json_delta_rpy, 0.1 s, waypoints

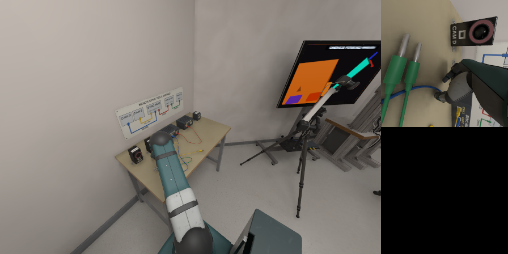R 650 -349 14, 10 -64 -76, 97 25 -8, 18, tips 15 26 125, 14 73 124, 6 44 74. Base. Head -53 34. Camera -8 102 826, 50 -67 -56, -80 -60 0

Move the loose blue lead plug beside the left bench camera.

{"arm": {"position": {"x": -0.9, "y": -1.0, "z": -2.5}, "rotation": {"roll": -0.1, "pitch": 0.4, "yaw": -0.1}, "grip": 0.17, "thumb": {"thumb_x": 0.1, "thumb_y": -0.3, "thumb_z": 0.2}, "index": {"index_x": 1.0, "index_y": -2.0, "index_z": 2.0}, "middle": {"middle_x": 0.0, "middle_y": 0.0, "middle_z": 0.1}}, "head": {"pan": 0.3, "tilt": 0.0}}
